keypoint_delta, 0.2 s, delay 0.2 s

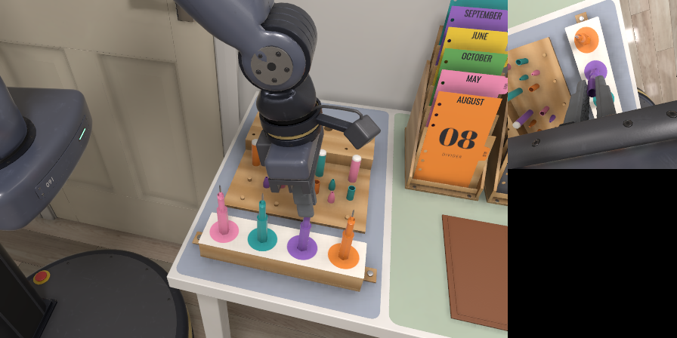R 65 407 366, 19 98 -5, -26 0 -97, 12. Base. Camera 537, -1 69 73, 100 2 0

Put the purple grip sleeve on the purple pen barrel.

R512502497476503501479503509 B500500500
